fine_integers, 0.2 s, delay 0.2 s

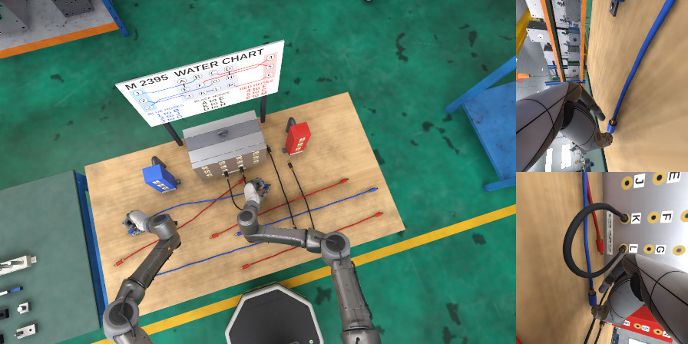R 753 -160 26, 19 -74 -64, 97 26 -1, 14, tips 15 30 134, 17 72 136, 7 47 80, -11 43 71. L 743 438 27, -26 72 -64, -94 -34 0, 14, tips 15 -29 135, 17 -72 136, 6 -47 80, -11 -43 71. Base. Camera 509 -47 1350, 23 -8 -97, -30 -95 1
75293,-16000,2607,14374,18788,-6774,1385,1512,2956,13402,1654,7191,13567,718,4731,7975,-1097,4346,7119,74332,43822,2717,-20334,14208,9463,1365,1505,-2949,13457,1655,-7213,13551,636,-4654,7974,-1094,-4347,7091,0,0,0

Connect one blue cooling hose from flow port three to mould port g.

75222,-15969,1134,14366,18790,-6734,424,1598,3528,13451,1700,6257,13579,713,4739,7992,-1095,4355,7077,74231,43784,1144,-20281,14273,9416,149,1667,-3831,13458,1713,-6340,13564,668,-4670,7974,-1093,-4336,7077,4,1,2
